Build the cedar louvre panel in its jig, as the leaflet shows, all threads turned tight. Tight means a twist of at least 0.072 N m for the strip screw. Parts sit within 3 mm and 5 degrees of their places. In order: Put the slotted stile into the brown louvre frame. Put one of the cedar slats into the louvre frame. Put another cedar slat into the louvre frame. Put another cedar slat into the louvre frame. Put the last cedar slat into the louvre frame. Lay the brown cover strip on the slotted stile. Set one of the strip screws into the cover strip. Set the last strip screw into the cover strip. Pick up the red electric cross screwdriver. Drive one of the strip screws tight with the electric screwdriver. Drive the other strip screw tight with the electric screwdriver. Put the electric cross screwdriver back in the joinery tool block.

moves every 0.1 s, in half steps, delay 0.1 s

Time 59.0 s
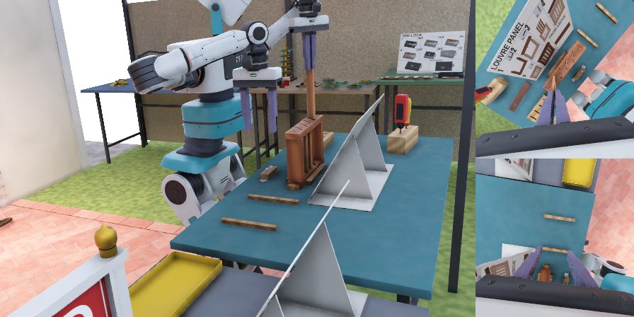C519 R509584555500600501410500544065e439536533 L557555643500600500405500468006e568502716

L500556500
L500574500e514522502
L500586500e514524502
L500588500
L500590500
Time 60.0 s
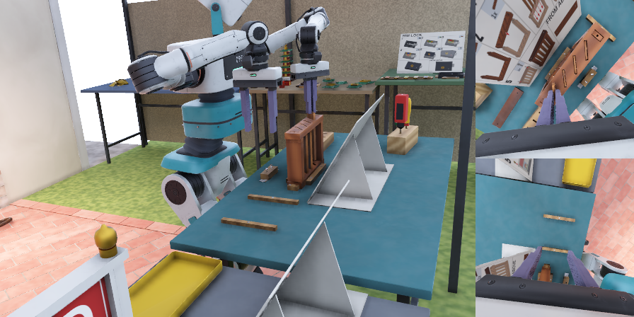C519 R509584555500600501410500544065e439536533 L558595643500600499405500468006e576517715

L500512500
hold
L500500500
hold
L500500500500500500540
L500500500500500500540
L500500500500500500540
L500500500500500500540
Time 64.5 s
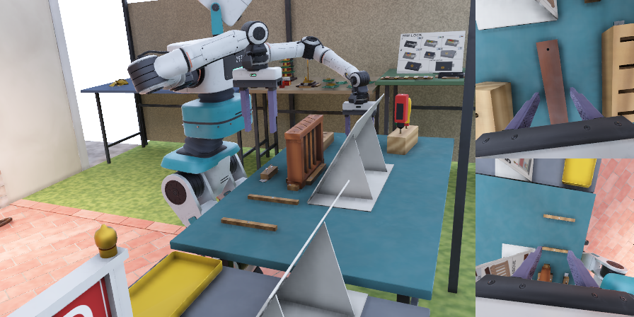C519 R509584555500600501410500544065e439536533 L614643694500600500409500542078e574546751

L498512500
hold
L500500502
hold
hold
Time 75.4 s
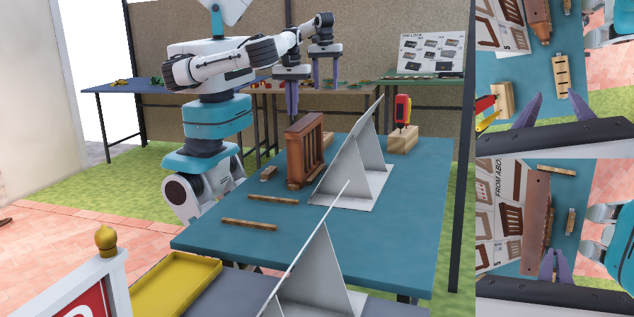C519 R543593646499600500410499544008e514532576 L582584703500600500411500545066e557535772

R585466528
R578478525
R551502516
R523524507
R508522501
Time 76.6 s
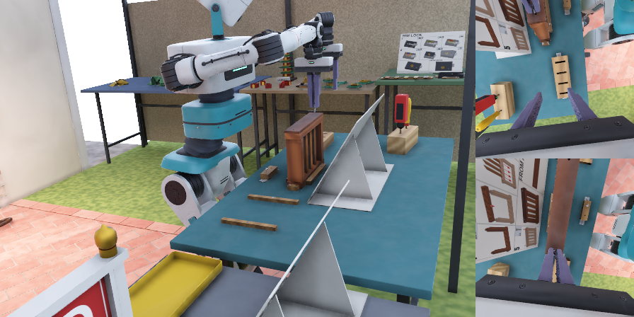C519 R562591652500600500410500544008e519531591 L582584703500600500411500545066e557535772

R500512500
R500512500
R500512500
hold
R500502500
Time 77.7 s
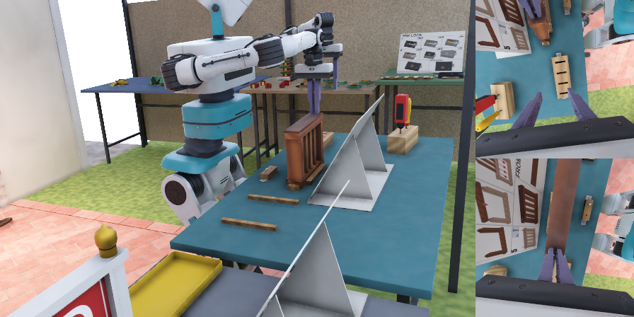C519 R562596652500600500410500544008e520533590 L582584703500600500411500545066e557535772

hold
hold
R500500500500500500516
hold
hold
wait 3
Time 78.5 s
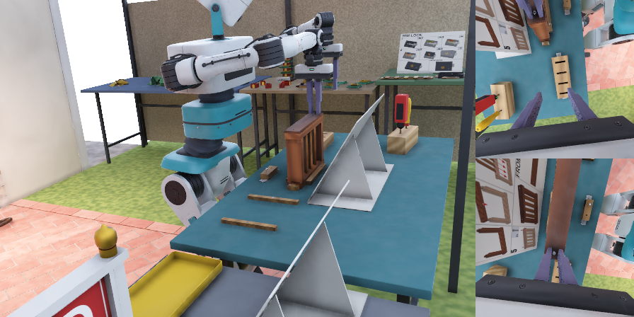C519 R562597652500600500410500544024e520533590 L582584703500600500411500545066e557535772

R500496500
R498478500
R491462495
R462468480
R433484466
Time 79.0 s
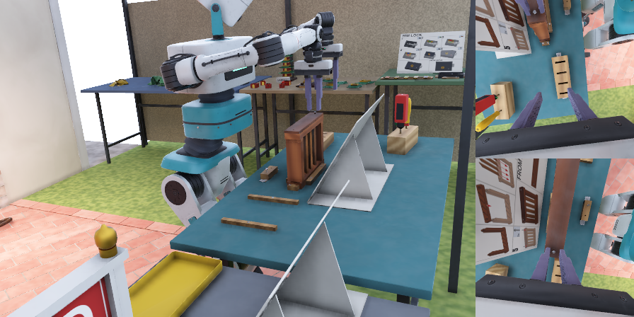C519 R561592652500600500410500544024e519531590 L582584703500600500411500545066e557535772

R416502456
R409516453
R407524453
R407524453
R407524453
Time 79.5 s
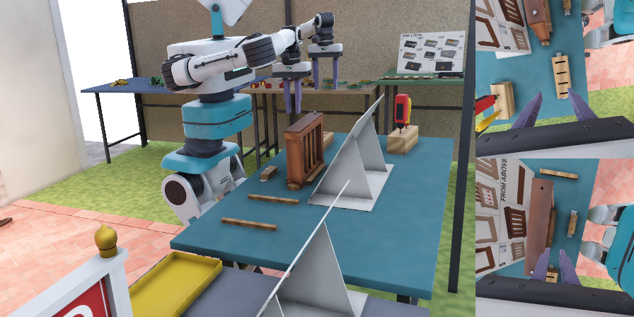C519 R542592642501600500410501544024e511531570 L582584703500600500411500545066e557536772

R408528455500500502500
R418542459
R432560464
R456584479
R481598492
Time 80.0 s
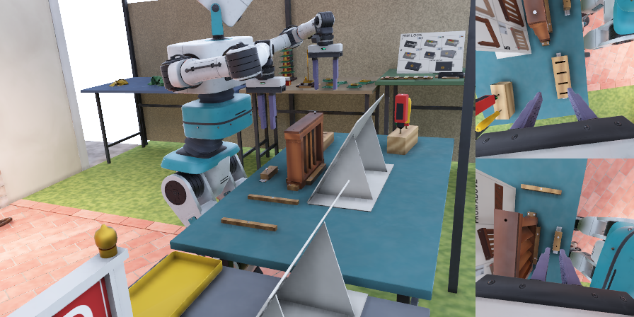C519 R516604628501600500410501544024e499537555 L582584703500600500411500545066e557536772

R494604499e506554501
R500602500
R500586500
R500570500
R500552500
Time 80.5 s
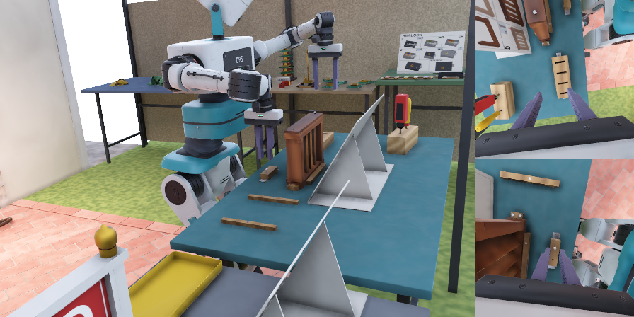C519 R514631627500600500410500544024e500552554 L582584703500600500411500545066e557535772

R500536500
R500518500
R500506500
hold
hold
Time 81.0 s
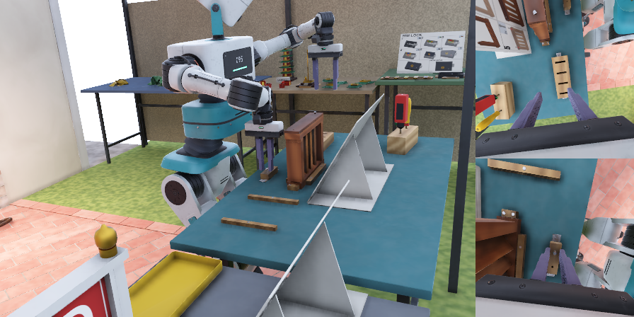C519 R514639627500600500410500544024e499557555 L582584703500600500411500545066e557535772

hold
R500500500500500500476
hold
hold
hold
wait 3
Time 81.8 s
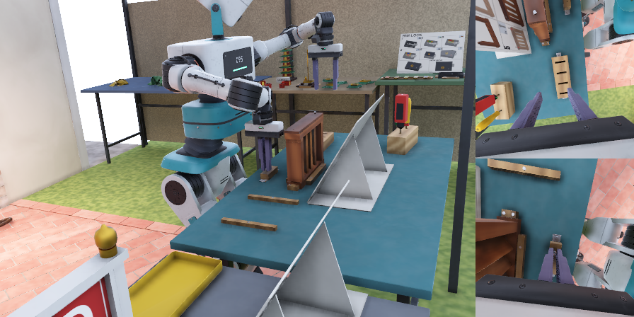C519 R514639627500600500410500544008e499557555 L582584703500600500411500545066e557535772

hold
R500490500
R500472500
R500450500
R500428500
R502414500
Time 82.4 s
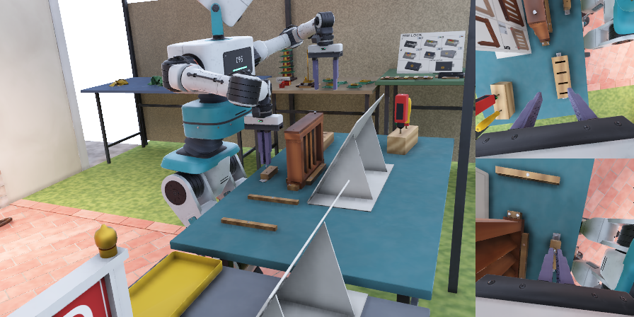C519 R514631627500600500410500544008e499554554 L582584703500600500411500545066e557535772

R500404498
R507402491e491438493
R519406478e481442488
R534416464e472456481
R546430447e466468478
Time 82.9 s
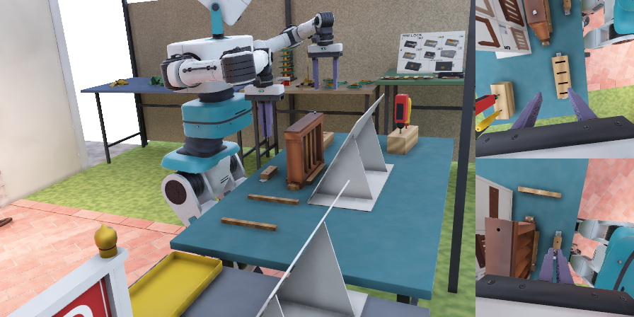C519 R516607625501600500410500544008e497538552 L582584703500600500411500545066e557535772

R555440438
R558446434
R558450436
R557456438
R544480451
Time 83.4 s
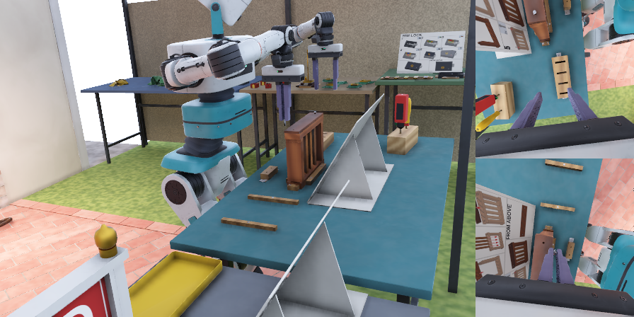C519 R532589607500600501410499544008e489532547 L582584703500600500411500545066e557535772

R523512472
R509524489
hold
hold
hold
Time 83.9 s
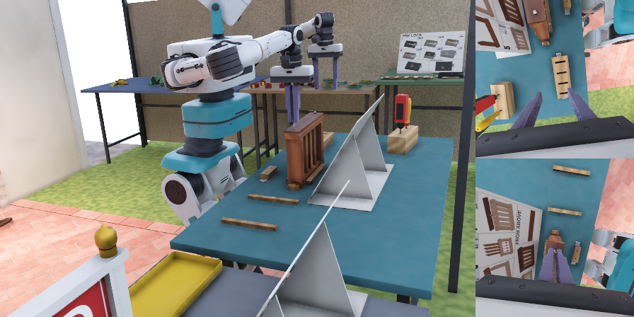C519 R537590601500600500410500544008e488534546 L582584703500600500411500545066e557535772

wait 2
R500506500
R500512500
R500514500
R500514500
R500514500
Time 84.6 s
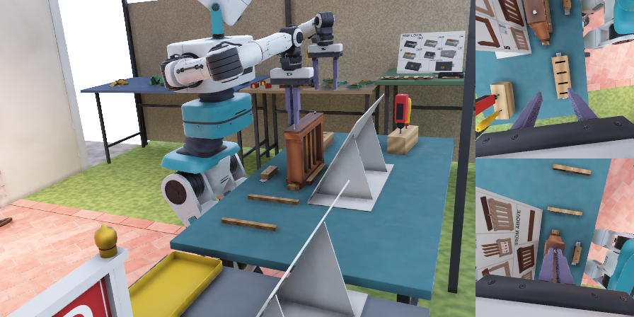C519 R537592601500600500410500544008e488534546 L582584703500600500411500545066e557535772

R500512500
hold
R500502500
hold
hold
R500506500
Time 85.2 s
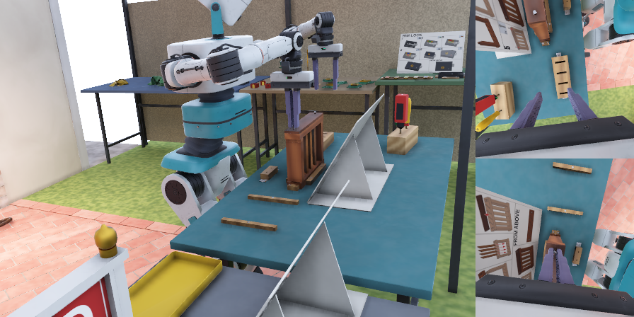C519 R537595601500600500410500544008e488536545 L582584703500600500411500545066e557535772

R500512500
R500510500
hold
hold
hold
R498500502
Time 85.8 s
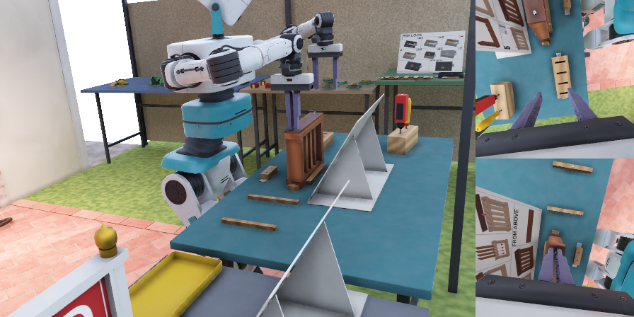C519 R537596601500600500410500544008e488537545 L582584703500600500411500545066e557535772

R496500504 B502500500
R489500507 B505500500
R485500508 B509500500
R481500510 B511500500
R481500512 B512500500
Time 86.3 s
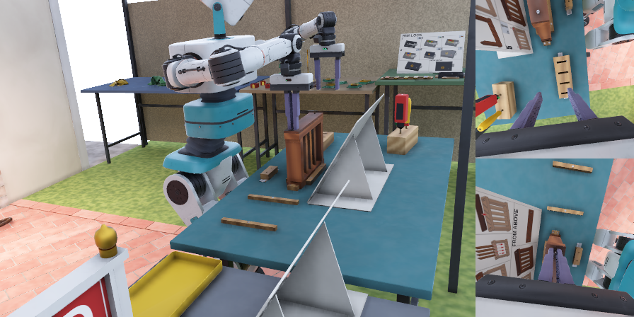C519 R537596602500600500410500544008e489537544 L584584702500600500411500545066e558535771

R481500512 B511500500
R485500508 B509500500
R491500505 B506500500
hold
hold
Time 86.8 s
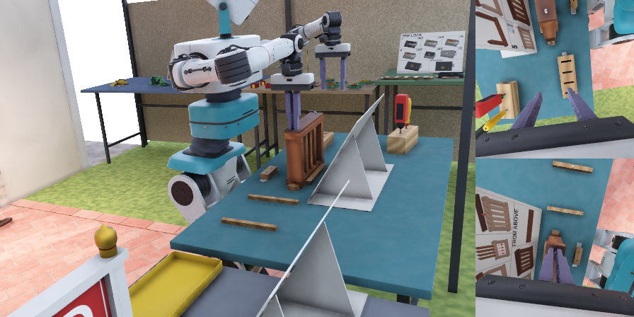C519 R537596601500600500410500544008e493536541 L589584700500600500411500545066e563535768

hold
R500500500
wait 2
R500500500500500500540
R500500500500500500540
R500500500500500500540
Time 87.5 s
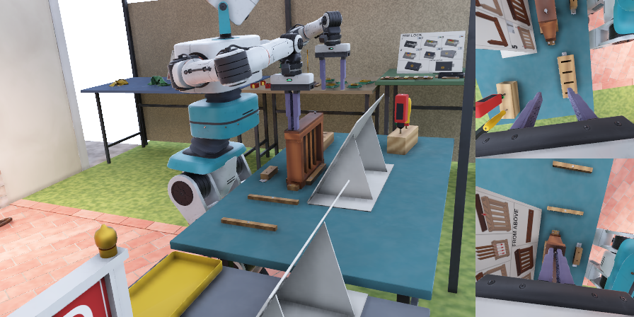C519 R537596601500600500410500544008e493536541 L588584700500600500411500545066e563535768

R500500500500500500540
R500500500500500500519
hold
R500496500 L504500498
R498480498 L523500493500502500500
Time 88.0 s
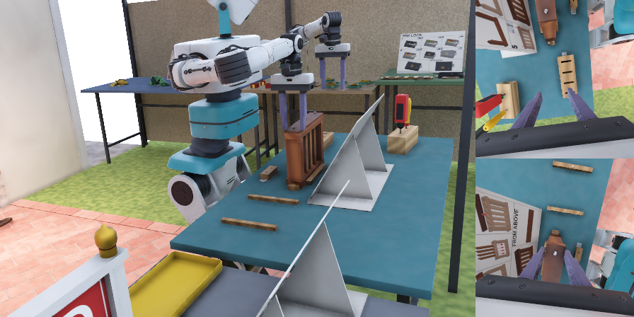C519 R537596601500600500410500544050e493536541 L588584700500600500411500545066e563535768

R495462491 L546498483
R483456472 L571496474500504500500
R468460448 L588496466500506498500
R456476431 L597496463500508498500
R449490420 L601494463500508498500e540476434
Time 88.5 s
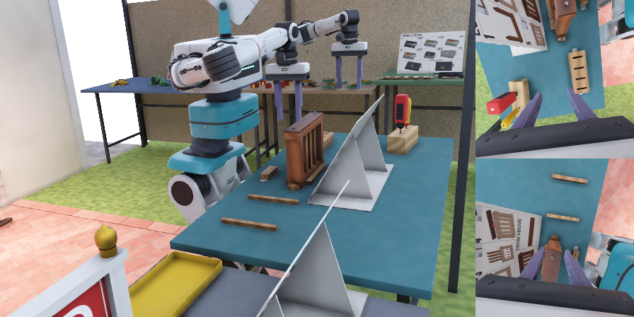C519 R532587593500600500410500544050e486533538 L606584693499600500412499548066e570531760

R449494418 L601494463500506498500e536476430
R449494418 L601494463500506498500e535482423
R449494418 L603496463500506498500e531488417
R449494420 L601498463498506496500
R454496428 L592500466500506496500
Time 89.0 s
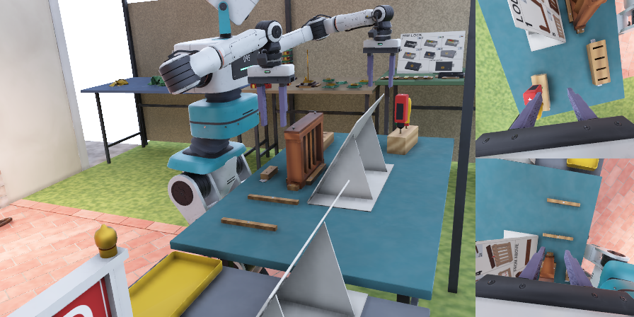C519 R518585570501600500410500544050e460537530 L634582683498600500416499554066e581526738

R459496435 L584502471500506496500
R470496448 L559514478
R478496463 L532528487
R486498480 L515522496
L506508501500502498500
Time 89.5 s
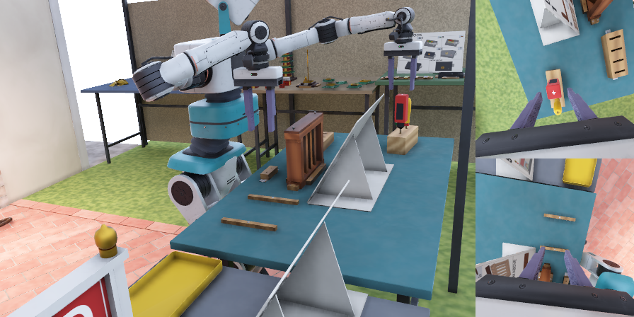C519 R509584556500600500410500544050e443540530 L649585678499600500417499556066e586528716

hold
hold
L502516500
L500534500500498500500
L500554500
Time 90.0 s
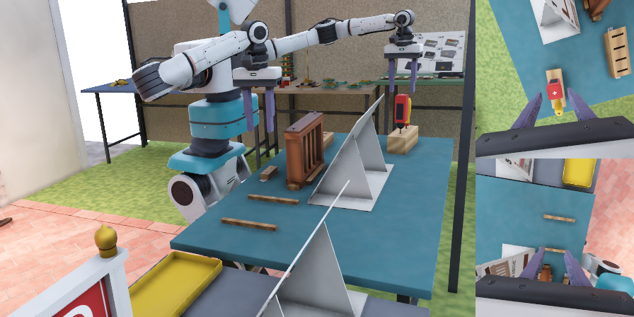C519 R509584555500600500410500544050e442540530 L650588678500600500418500557066e587529717

L500566500
L500570500
L500570500
L500566500
L500558500
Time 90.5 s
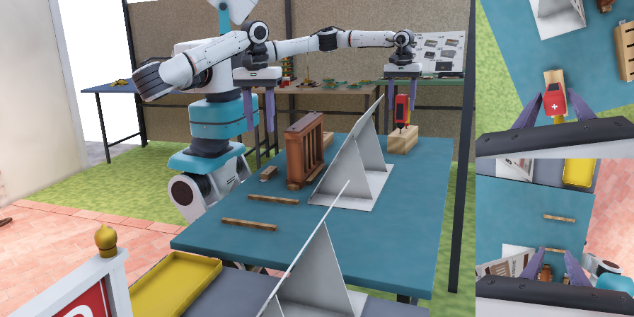C519 R509584555500600500410500544050e442540530 L650605678500600500418500557066e588537719

L500544500
L500530500
L500516500
hold
hold
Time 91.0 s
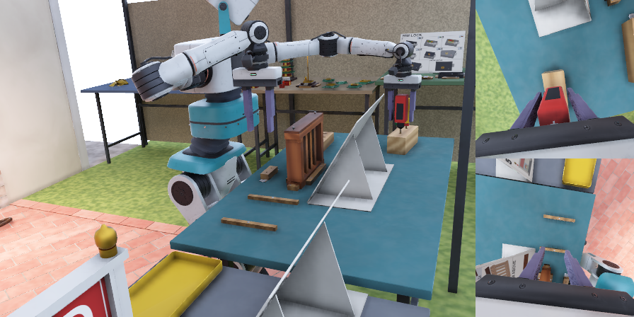C519 R509584555500600500410500544050e442540530 L650616678500600500418500557066e588542719

L500500500500500500460
L500500500500500500460
L500500500500500500460
hold
L500500500500500500460
L500500500500500500490
L500496498500500500490
L500476498500500500490
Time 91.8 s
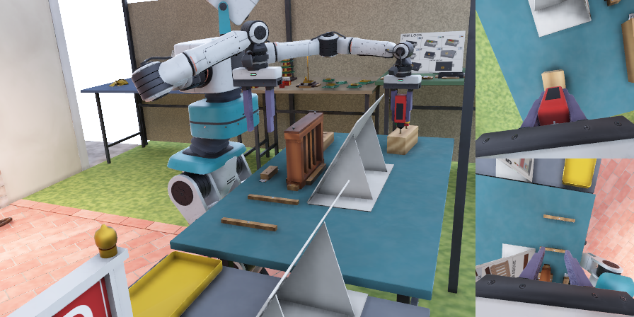C519 R509584555500600500410500544050e442540530 L650616678500600500418500557042e588542719

L500450500
L500426500
L500412500
L494408497
L485410494e490456503
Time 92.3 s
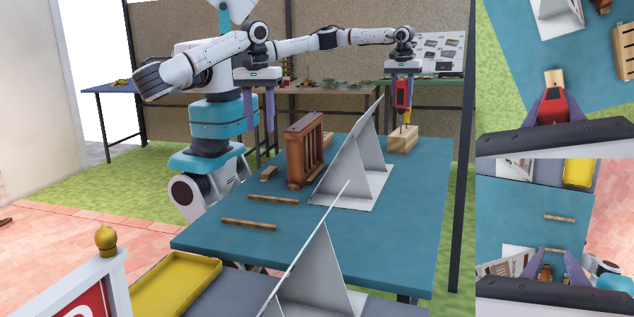C519 R509584555500600500410500544050e442540530 L650599678500600500417500557042e587536719

L463418490500500500500e488454521
L441426485
L422438479
L408450474
L400456473
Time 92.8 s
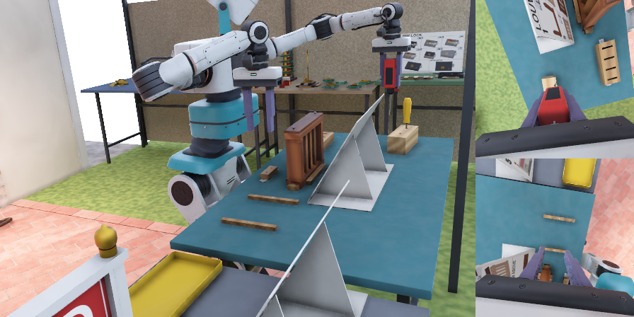C519 R509584555500600500410500544050e442540530 L635579673501600500417501557042e584525726

L400456473
L400456473
L400456473e487474513
L400456473e485468506
L401456471
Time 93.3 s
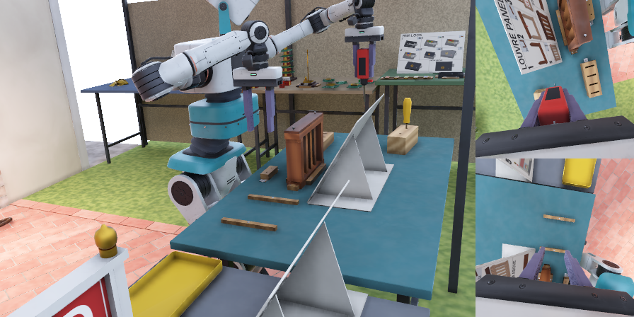C519 R509584555500600500410500544050e442540530 L608568666501600500417501556042e580518733

L403456471
L403456471
L401456471
L401456471
L401458471
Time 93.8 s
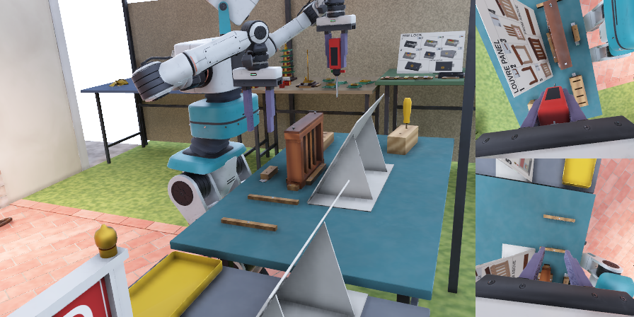C519 R509584555500600500410500544050e442540530 L581556658501600500417501556042e577510730

L404468473e483462476
L426510480498500502500e492482485
L453552485e507508495
L481562492e512518499
L494548497e510518501
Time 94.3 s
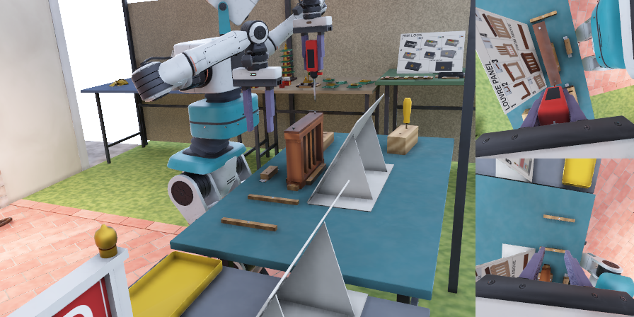C519 R509584555500600500410500544050e442540530 L562559652501600500418501557042e575504725

L498524500e506510503
L500506498
hold
hold
hold
L500504502
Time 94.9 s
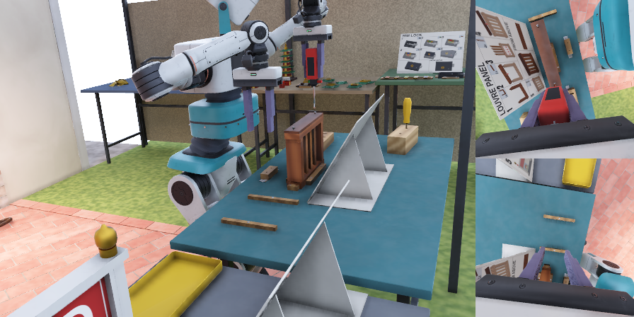C519 R509584555500600500410500544050e442540530 L562564652500600499417501556042e576506725

L502510502
L502512500
L500510500
L498510500
L500512500
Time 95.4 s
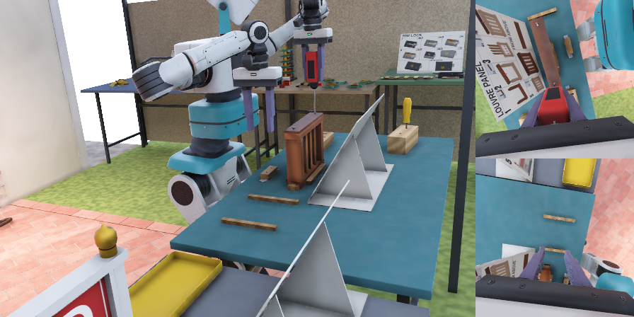C519 R509584555500600500410500544050e442540530 L562566652500600500417500556042e577508726

L500510498
L500510498
hold
hold
hold
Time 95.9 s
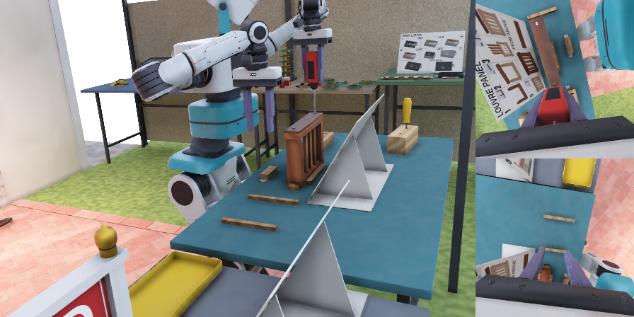C519 R509584555500600500410500544050e442540530 L562567652501600500417501556042e577508725

L500512500
hold
hold
hold
hold
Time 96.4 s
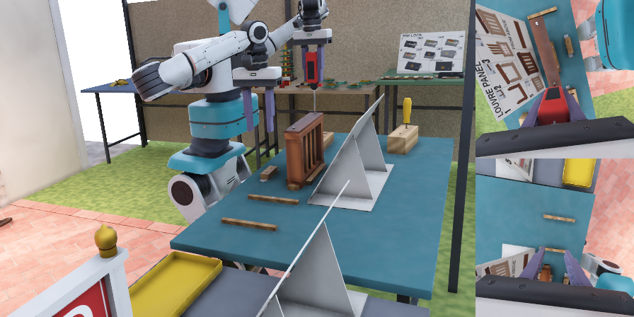C519 R509584555500600500410500544050e442540530 L562567652501600500417501556042e577508726

hold
hold
hold
L500512498
hold
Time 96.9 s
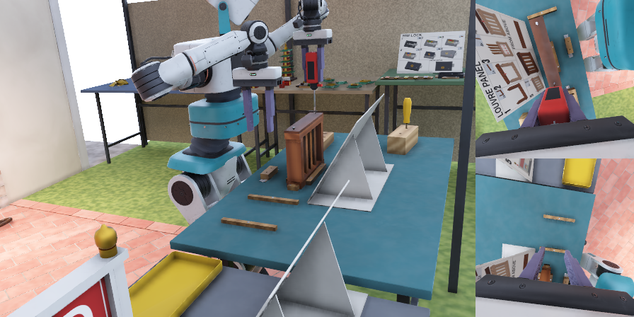C519 R509584555500600500410500544050e442540530 L562567652501600500417501556042e577508726

hold
hold
hold
hold
hold
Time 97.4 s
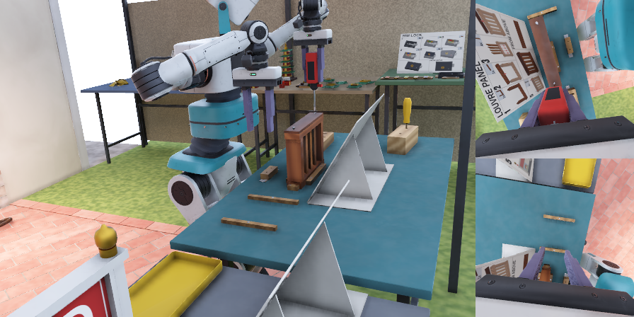C519 R509584555500600500410500544050e442540530 L562567652501600500417501556042e577508725

hold
L500512500
hold
hold
hold
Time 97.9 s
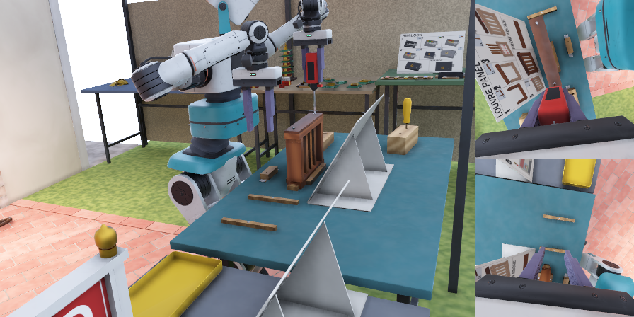C519 R509584555500600500410500544050e442540530 L562567652501600500417501556042e577508726

hold
hold
hold
hold
hold
